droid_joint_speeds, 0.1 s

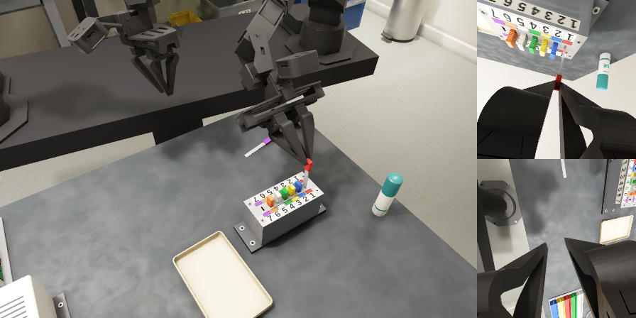R joints 58 20 70 -11 78 129, 357 -64 171, 26 7 -96, 90 33 27, 24. L joints 48 36 67 -58 56 84, 570 110 133, 82 14 -56, -17 99 -1, 6. Camera 878 -126 534, -63 25 -74, 37 93 -1

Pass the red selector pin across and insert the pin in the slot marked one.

[0.00, 0.00, 0.00, 0.00, 0.00, 0.00, 0.64, -0.02, 0.00, 0.12, -0.06, -0.11, 0.15, 1.00]
